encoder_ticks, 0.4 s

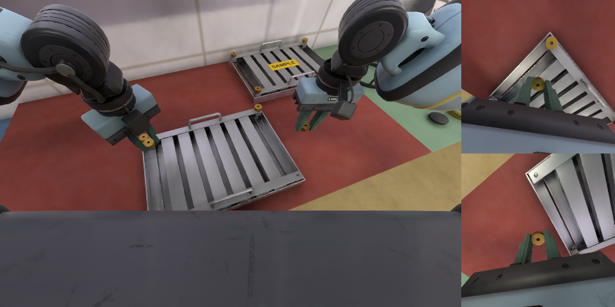R joints 113 45 -73 116 92 -103 -111, 451 -194 109, 0 0 -100, -3 100 0, 24. L joints 151 47 -116 127 -74 76 126, 400 199 108, 0 1 -100, 79 -61 -1, 24. Torso joints 383. Base. Head 0 60. Camera 190 0 418, 50 0 -87, 0 -100 0
3331,2559,1218,3368,3092,873,784,24,3763,2579,723,3495,1203,2918,3480,24,383,0,0,2048,2048,2731

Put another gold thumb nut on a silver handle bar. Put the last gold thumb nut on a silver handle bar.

3331,2593,1228,3522,3142,879,429,16,3764,2585,767,3622,1204,2910,3841,16,383,0,0,2048,2047,2730
